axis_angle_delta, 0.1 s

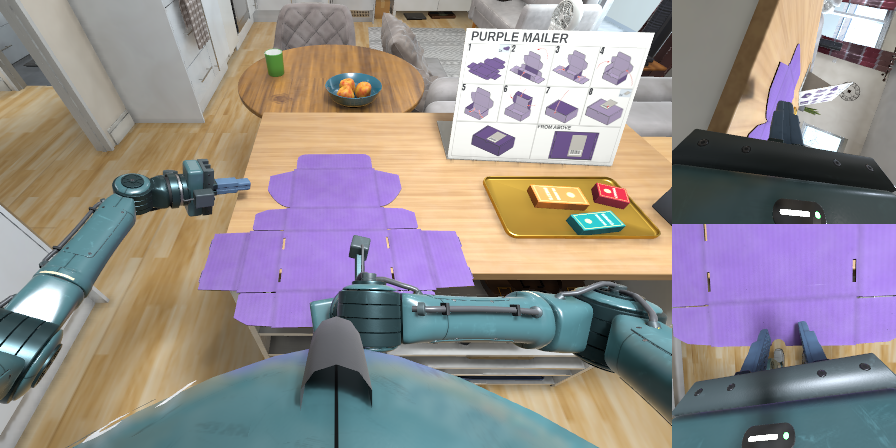R 338 -14 889, 46 9 -88, 19 -98 0, 40. L 630 206 907, 50 -80 -32, 17 -27 95, 0. Base. Head 0 49. Camera 108 0 1366, 66 0 -75, 0 -100 0

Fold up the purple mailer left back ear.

right position: 1.7 0.1 -0.5
left position: 0.1 -0.2 -0.1
base: 0.0 0.0 0.0
head: 0.1 0.0
